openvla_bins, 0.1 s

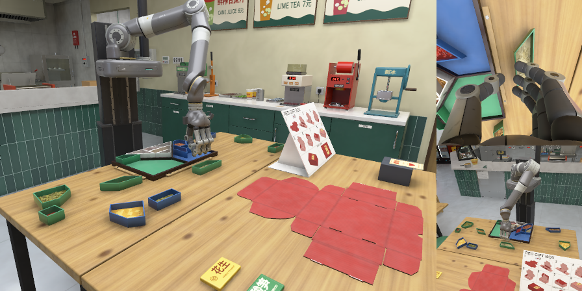R -93 18 1214, 2 97 25, 69 17 -71, 16, tips 0 -21 176, 30 19 178, 0 19 178, -30 18 178. Base. Camera 448, 2 -96 -28

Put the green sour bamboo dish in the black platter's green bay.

141 133 122 129 119 126 28 128 128 128 128 128 128 128 128 128 128 128 128 128 128 128
